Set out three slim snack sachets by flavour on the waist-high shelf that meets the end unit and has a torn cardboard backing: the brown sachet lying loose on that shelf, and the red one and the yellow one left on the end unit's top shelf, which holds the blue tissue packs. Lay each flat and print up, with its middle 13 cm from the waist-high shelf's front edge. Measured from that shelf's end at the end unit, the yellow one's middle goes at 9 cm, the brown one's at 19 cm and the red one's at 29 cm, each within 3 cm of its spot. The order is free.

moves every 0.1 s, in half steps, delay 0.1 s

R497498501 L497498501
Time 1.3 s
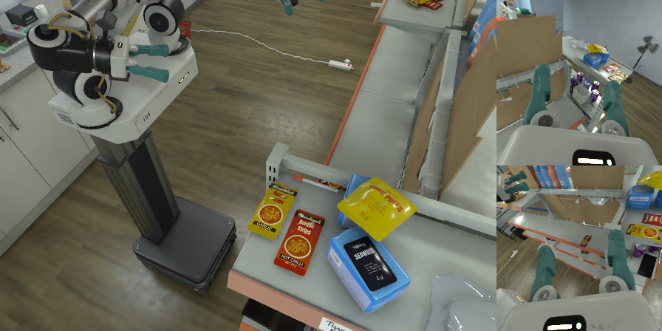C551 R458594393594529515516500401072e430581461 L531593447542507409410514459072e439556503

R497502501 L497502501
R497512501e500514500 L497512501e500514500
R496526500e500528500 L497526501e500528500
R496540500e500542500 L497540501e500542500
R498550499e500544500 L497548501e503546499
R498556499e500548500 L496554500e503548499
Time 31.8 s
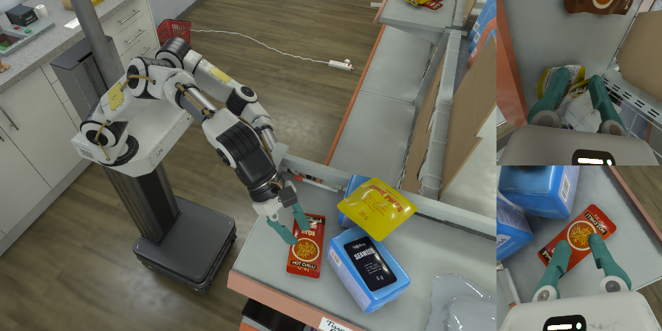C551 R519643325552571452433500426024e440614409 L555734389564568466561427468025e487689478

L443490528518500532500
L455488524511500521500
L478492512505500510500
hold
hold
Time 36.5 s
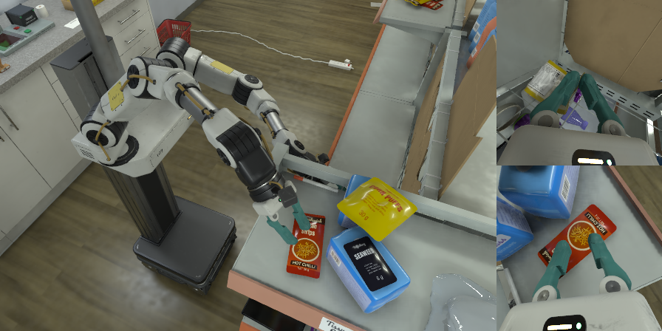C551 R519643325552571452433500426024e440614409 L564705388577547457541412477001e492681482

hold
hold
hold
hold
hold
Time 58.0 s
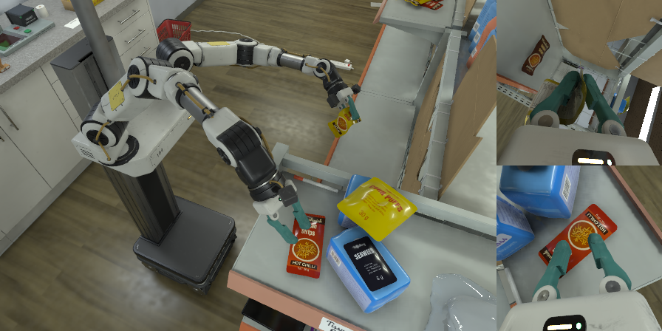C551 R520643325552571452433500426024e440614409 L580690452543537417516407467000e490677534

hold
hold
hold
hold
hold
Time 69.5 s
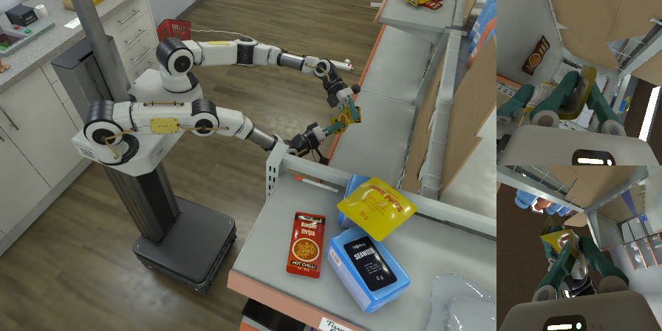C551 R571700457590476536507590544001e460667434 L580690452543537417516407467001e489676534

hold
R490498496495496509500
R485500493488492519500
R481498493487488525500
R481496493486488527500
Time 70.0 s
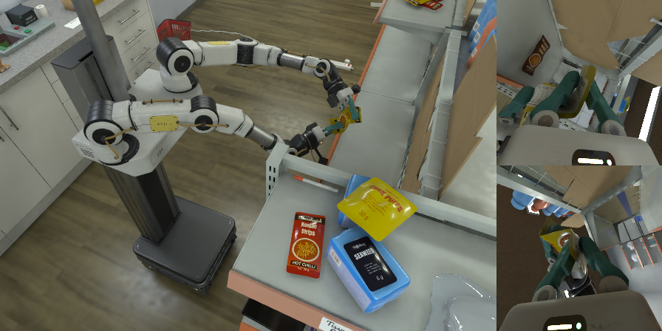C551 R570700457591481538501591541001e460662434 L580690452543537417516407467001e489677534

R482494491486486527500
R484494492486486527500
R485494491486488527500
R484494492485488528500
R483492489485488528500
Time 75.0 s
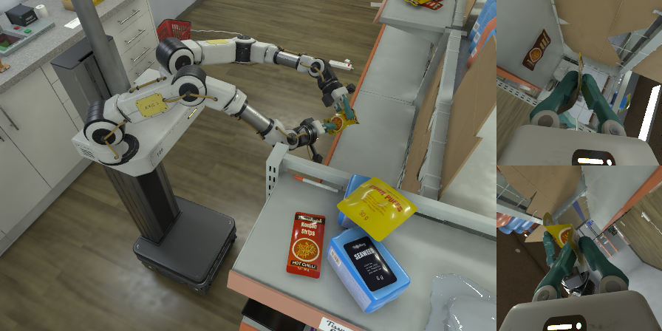C551 R562695450581525553460589520001e456636432 L576689452542537417517407467001e488676537

R490482489508506484500
R493482489508506484500
R495480490509506485500
R495480490509508485500
R496480491508508484500
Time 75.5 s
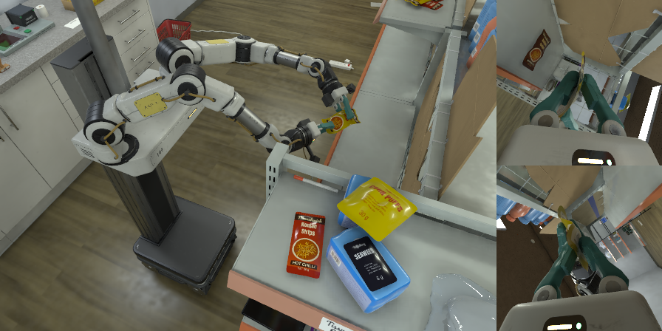C551 R560692448586512550472592527001e456635431 L576689452542537417517407467001e488676537

R498482492507508485500
R499488494506504490500
R498492496503502495500
hold
R496498500
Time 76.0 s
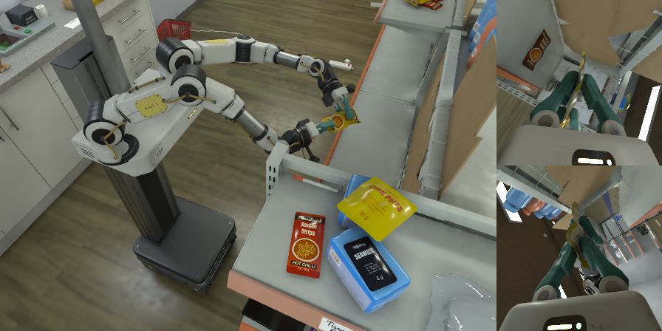C551 R561688446589499546484593534001e456636431 L576689452542537417517407467001e488676537

hold
hold
hold
hold
hold
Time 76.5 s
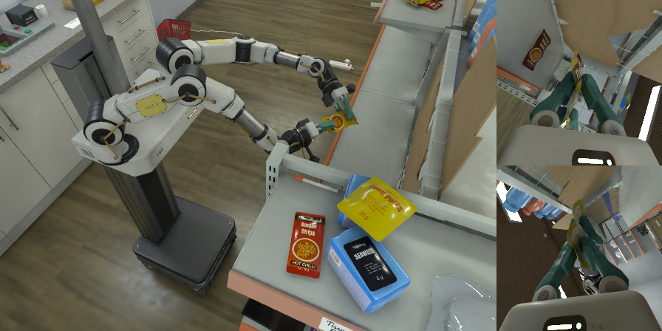C551 R560688446589499546484593534001e456636431 L576689452542537417517407467001e488676537

hold
hold
hold
hold
hold
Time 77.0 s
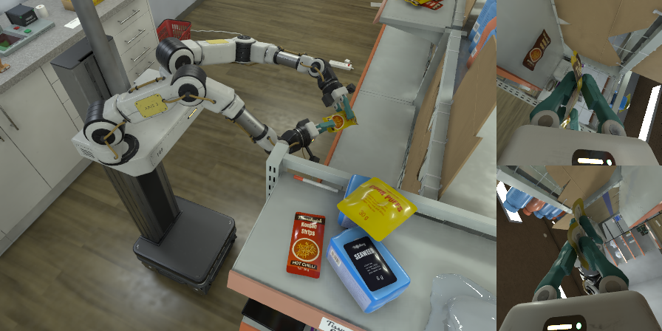C551 R560688446589499546484593534001e456636431 L576689452542537417517407467001e488676537

hold
hold
hold
hold
hold
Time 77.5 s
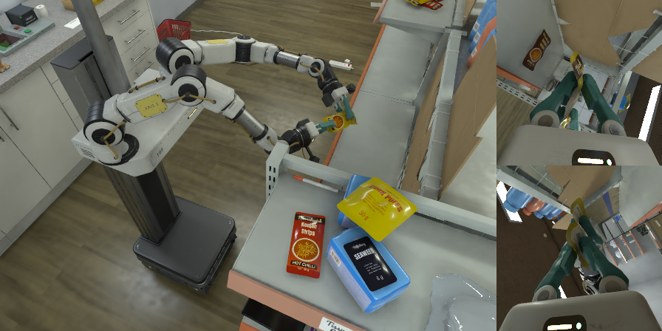C551 R560688446589499546484593533001e456636431 L576689452542537417517407467000e488676537

hold
hold
hold
hold
hold
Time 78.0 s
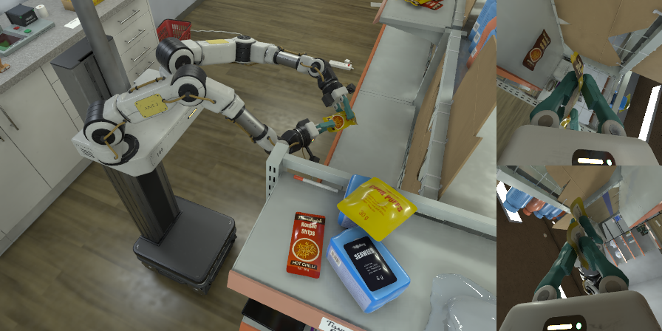C551 R560688446589499546484593534001e456636431 L576689452542537417517407467000e488676537

hold
hold
hold
hold
hold
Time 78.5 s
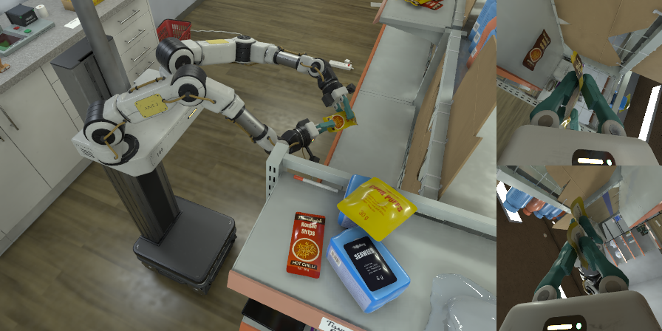C551 R560688446589499546484593533001e456636431 L576689452542537417517407467000e488676537

hold
hold
hold
hold
hold
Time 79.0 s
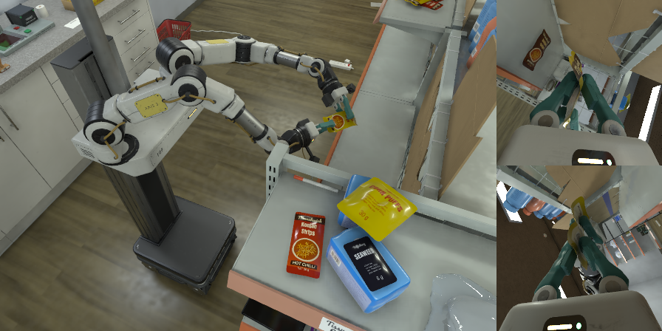C551 R560688446589499546484593533001e456636431 L576689452542537417517407467000e488676537

hold
R499490497502502497500
R501482494503504492500
R504476493505504489500
R506476494506506490500
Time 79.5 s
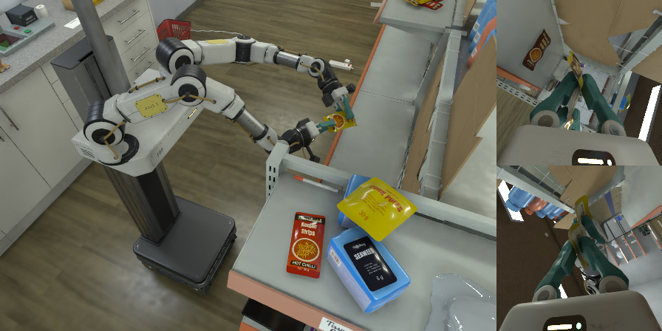C551 R561687446589497545486593534001e456636431 L576689452542537417517407467000e488676537

R508478495507506488500
R509478496506506487500
R511480497506504487500
R512482500506504490500
R512484500506506490500
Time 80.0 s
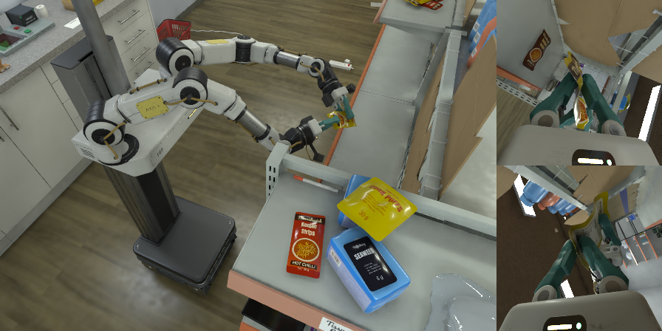C551 R564682445590486541496592539001e457638431 L576689452542537417517407467000e488676537

R513484501506506487500
R514484504506506487500
R514488504506506490500
R508492503504504493500
hold
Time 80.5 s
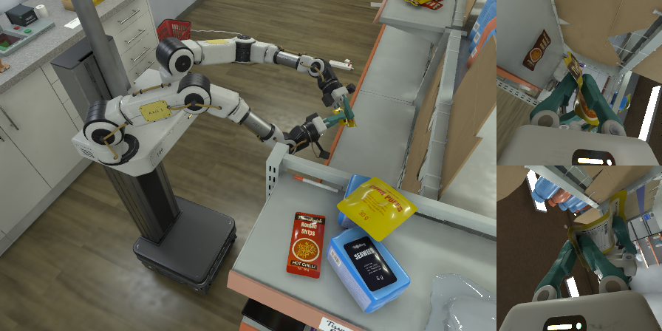C551 R568679446590476536507590544001e458643431 L576689452542537417517407467000e488676537

hold
hold
hold
hold
hold
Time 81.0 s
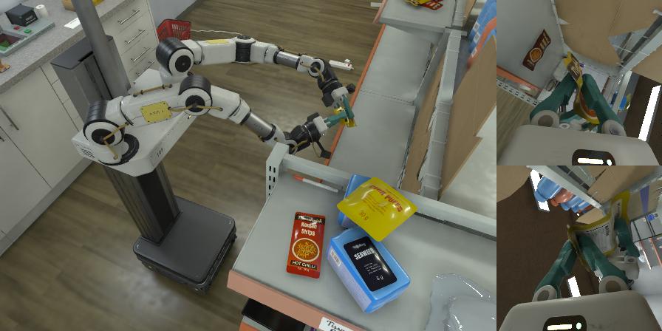C551 R569679446590475535508589544001e458644431 L576689452542537417517407467000e488676537

hold
hold
hold
hold
hold
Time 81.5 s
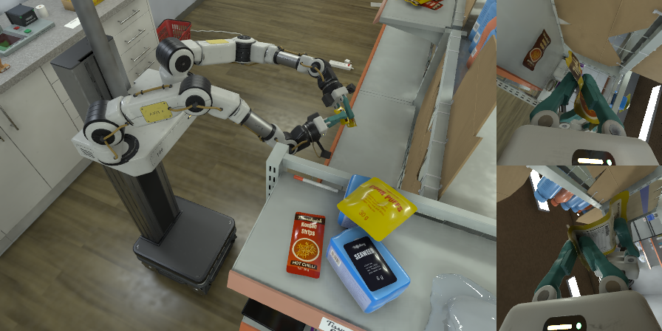C551 R569679446590475535508589544001e458644431 L576689452542537417517407467000e488676537

hold
hold
hold
hold
hold
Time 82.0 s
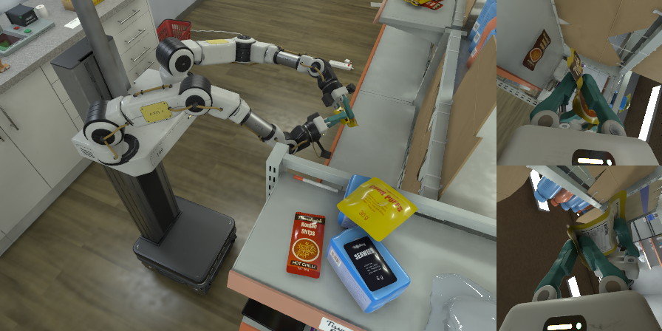C551 R569679446590475535508589544001e458644431 L576689452542537417517407467000e488676537

hold
hold
hold
hold
hold
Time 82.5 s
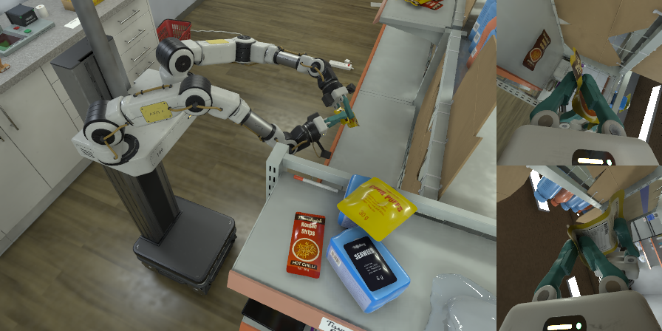C551 R569679446590475535508589544001e458644431 L576689452542537417517407467000e488676537

hold
hold
hold
hold
hold
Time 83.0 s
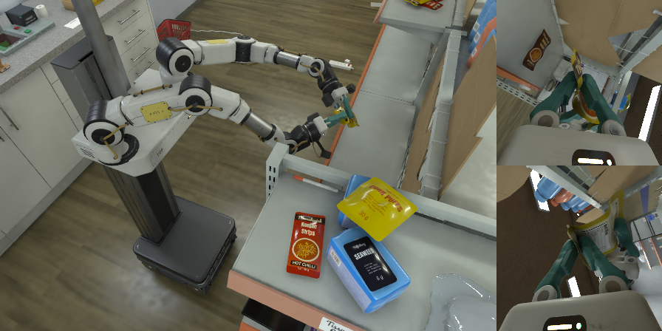C551 R569679446590475535508589544001e458644431 L576689452542537417517407467000e488676537

hold
hold
hold
hold
hold
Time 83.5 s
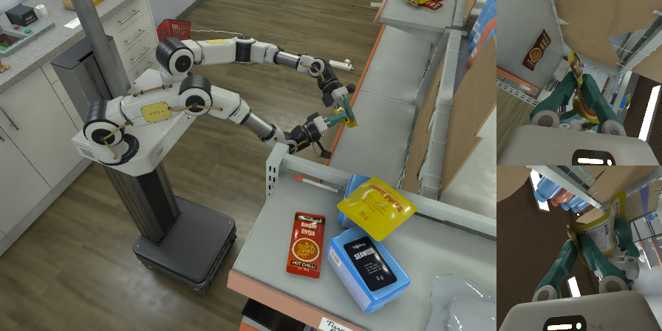C551 R569679446590475535508589544001e458644431 L576689452542537417517407467000e488676537

hold
R489500495498498503500
R481504493497496508500
R478506494495494511500
R479508496494494510500
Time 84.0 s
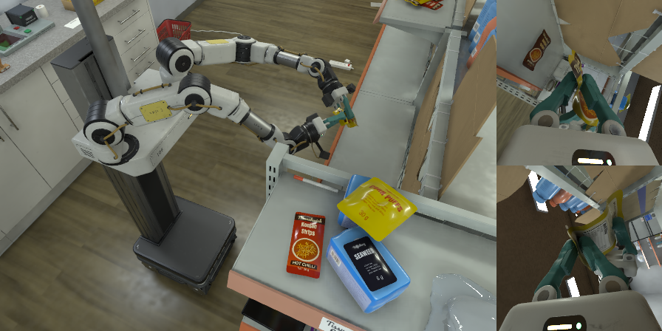C551 R567679446591477536505590543001e458642431 L576689452542537417517407467000e488676537

R480510497494494510500
R480514497494494510500
R481514500495494511500
R483516501495494511500
R485516502494494510500
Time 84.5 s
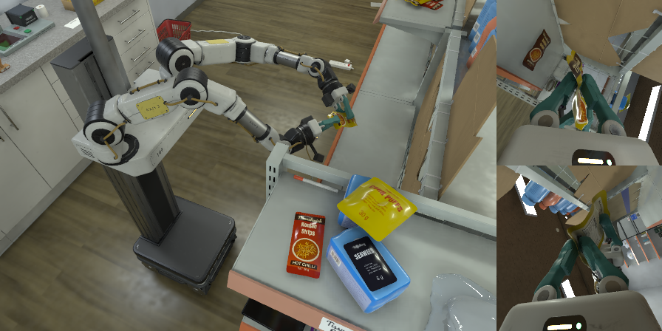C551 R563683445590487541495592539001e456638431 L576689452542537417517407467000e488676537

R486518503493494512500
R488518504493494512500
R491516504494496510524
R493510503496496507500
hold
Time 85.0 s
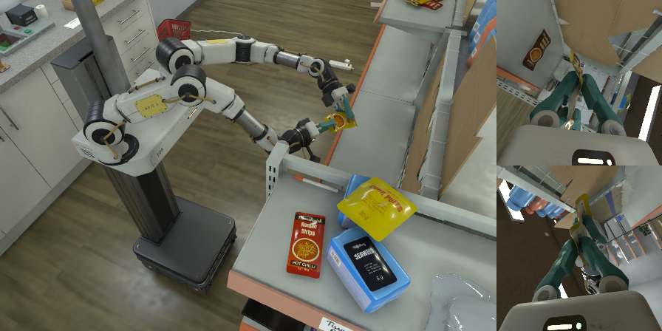C551 R561688446589498545485593534001e456636431 L576689452542537417517407467000e488676537

R496498500
hold
hold
R497496498
R498490496
